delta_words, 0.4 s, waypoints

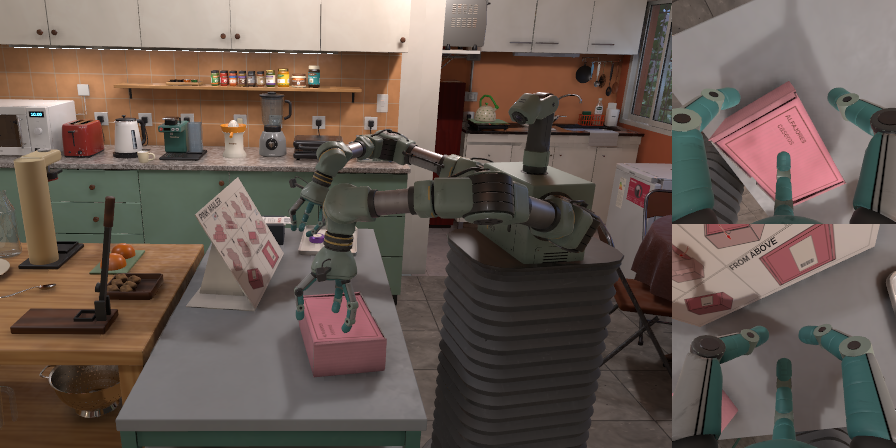R -93 546 1617, -37 92 -14, 78 38 49, 37, tips 0 -26 146, 23 13 147, -23 13 146. L -7 548 1056, -12 99 -9, -97 -14 -20, 98, tips 0 57 146, 49 -29 147, -49 -29 147. Base. Camera 693, 1 31 95, 100 -2 0

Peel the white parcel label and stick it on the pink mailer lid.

R right 7 down 14 away 174 tipaway 11 ccw 10 tipleft 16 open 1t500500501i500501500m500500500 L away 1i500500500m500500500 B500500500
